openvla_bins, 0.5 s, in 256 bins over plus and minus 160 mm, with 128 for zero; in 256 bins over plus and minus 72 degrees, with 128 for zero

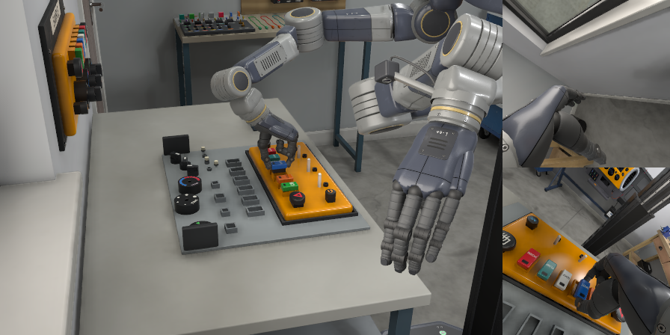R 66 -11 1367, 1 90 43, 98 -10 19, 19, tips 15 22 124, 15 68 125, 7 45 63, -10 42 56, -22 42 51. L 195 82 709, 1 90 45, 58 -37 73, 96, tips 15 12 123, 21 -106 124, 4 -106 125, -13 -107 122, -28 -104 102. Base. Camera 673, -1 -90 -45

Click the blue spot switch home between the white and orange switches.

131 130 131 129 126 129 11 128 128 128 128 128 128 128 128 128 128 128 128 128 128 128 128 128 128 128 128 128 255 128 128 128 128 128 128 128 128 128 128 128 128 128 128 128 128 128 128
